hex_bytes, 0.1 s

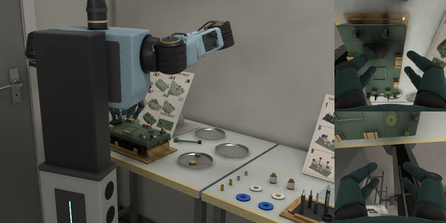R -154 482 1497, -23 94 -23, 71 0 -70, 48, tips 18 -32 131, 19 32 131, -19 32 131, -19 -32 131. L -186 555 1708, 10 99 -9, 67 0 74, 62, tips 19 39 131, 19 -39 131, -19 -38 131, -19 38 131. Base. Camera 1449, 0 30 95, 100 0 0

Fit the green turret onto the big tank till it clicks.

9347E37CB87477392290580080080080080080080080080080080080092082681A80683F84E45C800800800800800800800800800800800800800800800
